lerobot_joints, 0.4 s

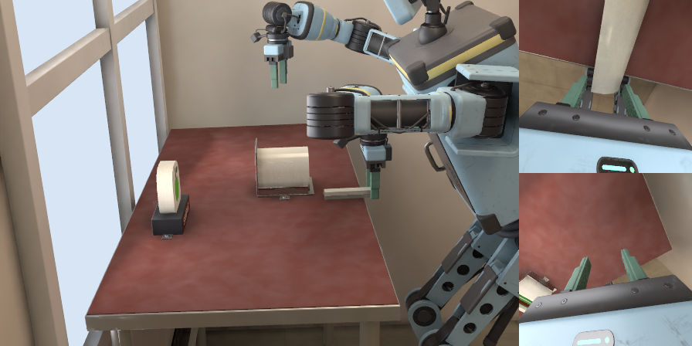R joints 126 69 -80 95 -84 108 -129, 478 -444 1066, 1 1 -100, -41 -91 -1, 56. L joints 122 18 -103 139 -95 78 -60, 260 55 897, 0 0 -100, 0 -100 0, 64. Torso joints 410. Base. Camera 504 1706 1556, 2 -94 -34, -100 -1 -5
{"right_j1.pos": 125.9, "right_j2.pos": 69.2, "right_j3.pos": -79.8, "right_j4.pos": 95.3, "right_j5.pos": -84.2, "right_j6.pos": 108.1, "right_j7.pos": -128.5, "right_grip.pos": 51, "left_j1.pos": 122.1, "left_j2.pos": 18.4, "left_j3.pos": -103.0, "left_j4.pos": 138.9, "left_j5.pos": -94.6, "left_j6.pos": 78.4, "left_j7.pos": -59.8, "left_grip.pos": 58, "t1.pos": 410.4, "forward.pos": 0.0, "left.pos": 0.0, "turn_left.pos": 0.0}

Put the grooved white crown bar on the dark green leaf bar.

{"right_j1.pos": 125.9, "right_j2.pos": 69.2, "right_j3.pos": -79.8, "right_j4.pos": 95.3, "right_j5.pos": -84.2, "right_j6.pos": 108.1, "right_j7.pos": -128.5, "right_grip.pos": 51, "left_j1.pos": 120.6, "left_j2.pos": 17.8, "left_j3.pos": -104.6, "left_j4.pos": 137.9, "left_j5.pos": -96.8, "left_j6.pos": 78.1, "left_j7.pos": -59.2, "left_grip.pos": 21, "t1.pos": 410.3, "forward.pos": 0.0, "left.pos": 0.0, "turn_left.pos": 0.0}
